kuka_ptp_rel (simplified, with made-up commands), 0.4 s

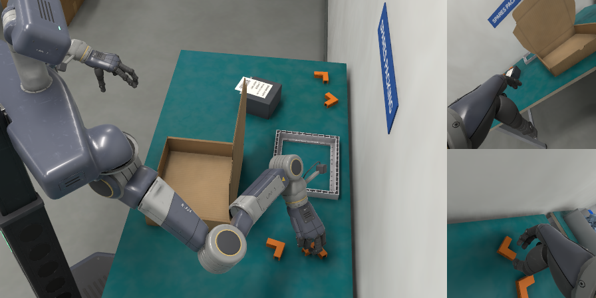R joints 62 67 -88 77 33 -100 110, 480 -481 56, 0 0 -100, -11 -99 0, 30, tips 15 24 124, 24 69 125, 6 69 125, -10 40 66, -21 39 59. L joints 102 27 -58 116 82 -100 -50, 352 299 157, 22 -22 -95, -67 67 -31, 96, tips 15 12 123, 23 -106 124, 6 -106 125, -10 -40 66, -22 -39 60. Torso joints 552. Base. Camera -198 -977 1295, 42 54 -73, 79 -61 0

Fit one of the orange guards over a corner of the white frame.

R: PTP_REL {A1 0.12, A2 -3.63, A3 -2.87, A4 -2.78, A5 -2.61, A6 4.36, A7 1.61}
R: GRIP(30.7)
L: PTP_REL {A1 0.31, A2 -0.50, A3 -0.29, A4 -0.16, A5 -0.41, A6 -0.07, A7 -0.56}
SET_torso({t1 2.6})
